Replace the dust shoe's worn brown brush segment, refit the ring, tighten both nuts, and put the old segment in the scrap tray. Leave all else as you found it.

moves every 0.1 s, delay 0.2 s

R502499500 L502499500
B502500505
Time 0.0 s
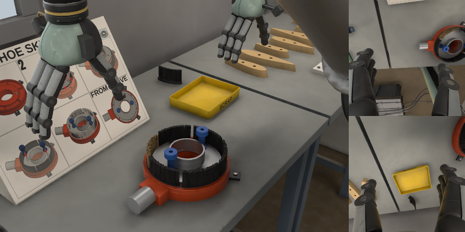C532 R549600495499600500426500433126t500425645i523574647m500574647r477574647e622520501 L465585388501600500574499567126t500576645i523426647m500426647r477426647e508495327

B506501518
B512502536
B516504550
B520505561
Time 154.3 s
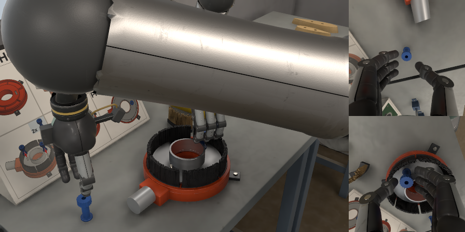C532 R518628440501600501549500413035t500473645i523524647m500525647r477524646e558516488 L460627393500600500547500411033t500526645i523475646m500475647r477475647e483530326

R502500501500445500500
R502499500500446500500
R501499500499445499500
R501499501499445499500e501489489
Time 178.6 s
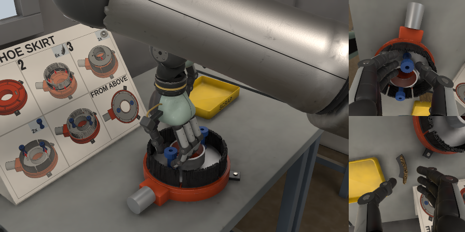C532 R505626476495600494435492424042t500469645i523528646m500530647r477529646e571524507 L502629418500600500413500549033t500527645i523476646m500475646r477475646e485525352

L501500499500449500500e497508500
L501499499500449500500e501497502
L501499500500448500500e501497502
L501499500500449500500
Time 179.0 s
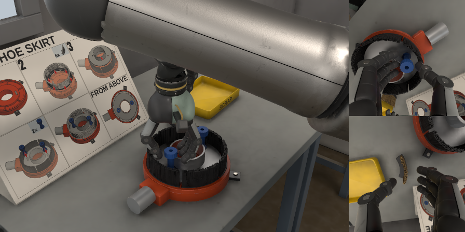C532 R505626476495600494435492424042t500469645i523528646m500530647r477529646e571524507 L502629418500600500403500474033t500527645i523476646m500475646r477475646e484529352

L501499499501449500500e499504499
L501500499501449499500e502495500
L501499499500449499500
L501499499500449500500e498505500
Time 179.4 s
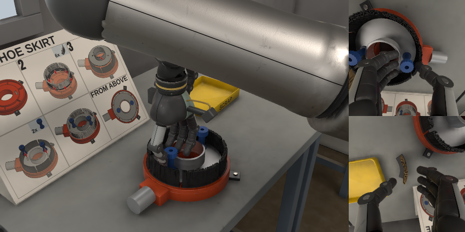C532 R505626476495600494435492424042t500469645i523528646m500530647r477529646e571524507 L502629418500600500449500414033t500527645i523476646m500475646r477475646e484529352

L500500499500448500500e498505500
L501500499500448500500e501497502
L501499499500448500500
L501499500501453500500e499504499
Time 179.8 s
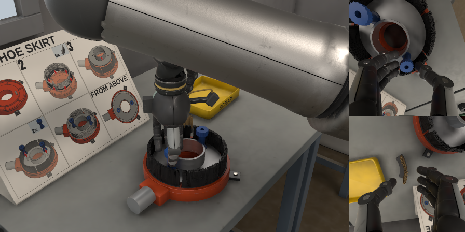C532 R505626476495600494435492424042t500469645i523528646m500530647r477529646e571524507 L502629418500600500523500403033t500527645i523476646m500475646r477475646e484529352

L501499500501470500500
L501499499500489500500
hold
hold
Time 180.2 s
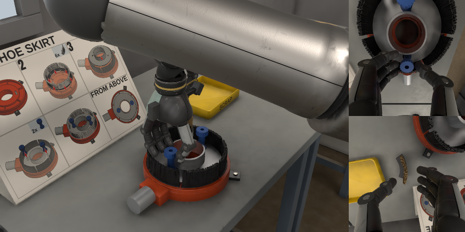C532 R505626476495600494435492424042t500469645i523528646m500530647r477529646e571524507 L502629418500600500571500429033t500527645i523476646m500475646r477475646e484529352

Lt500497499i500501500m500501500r500501500
L501499500500501500500t500494499i500504500m500504500r500504500
L501499499500503500500
L501499499500507500500t500495500i500504500m500504500r500504500
L501500499500517500500i500504500m500504500r500504500
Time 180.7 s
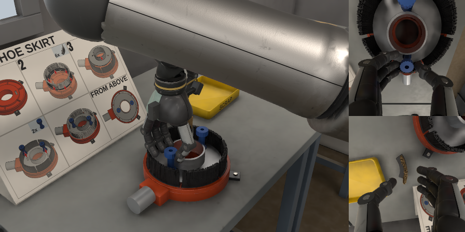C532 R505626476495600494435492424042t500469645i523528646m500530647r477529646e571524507 L502629418500600500570500429028t500524645i523477646m500477646r477477646e484529352

L501500500500529500500t500497499i500501500m500502500r500501500
L501499500500541500500t500489496i500504499m500505499r500504499e503493504
L501499500500549500500t500482492i500507497m500509496r500508497
L500499500501552501500t500481492i500508497m500511496r500508497
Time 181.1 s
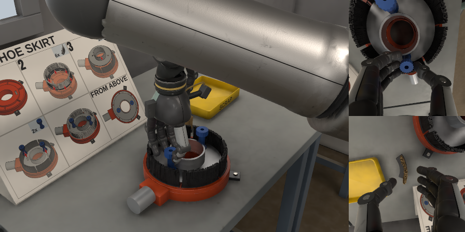C532 R505626476495600494435492424042t500469645i523528646m500530647r477529646e571524507 L502629418500600499535499406024t500521645i523481646m500479647r477481646e484527352

L500499500501552500500t500481492i500507498m500513496r500508498e504491503
L501498501500553500500m500514496r500504499
L501498502500553501500t500483493m500516495
L502499502500553500500t500484494r500501500e505490505
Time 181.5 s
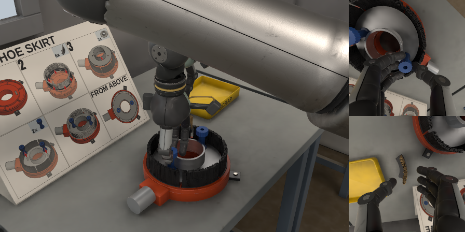C532 R505626475495600494435492424042t500469645i523528646m500530647r477529646e571524507 L502629417500600500459500409021t500517643i523490643m500477647r477490643e486523353

L503498502500554500500t500486495m500516496
L503498502500553500500t500487495i500499501m500515496r500499501
L503499501500553500500t500488496i500498501m500511497r500498501e505491506
L503499501500553500500t500490496i500497501m500510497r500497501
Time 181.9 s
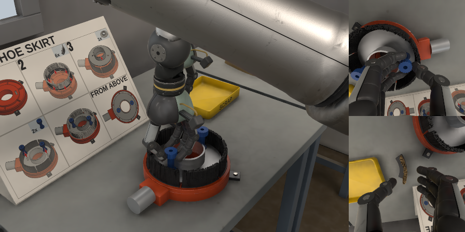C532 R505626476495600494435492424042t500469645i523528646m500530647r477529646e571524507 L501629418500600500410500456022t500518644i523490643m500478647r477491643e487520354

L504499500500553501500t500493497i500496501m500509498r500496501
L503499500500554501500t500494498m500507498r500496501e507490506
L503499500500554500500t500494498i500497501m500508498
L503499499500553500500t500491497i500499500m500509497r500499500
